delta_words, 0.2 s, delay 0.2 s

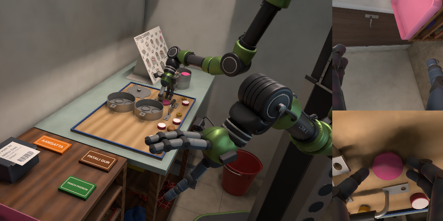R 70 632 1238, 0 100 0, 47 0 88, 60, tips 0 -39 145, 12 38 147, -12 38 147. L 37 339 368, -87 34 -36, 31 94 13, 126, tips 0 75 145, 12 -74 147, -12 -74 147. Base. Camera 663, 6 49 87, 99 -12 0

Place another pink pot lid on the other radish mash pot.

R down 10 tipaway 0 open 1t500500500i500500500m500501500 L right 0 B500500500
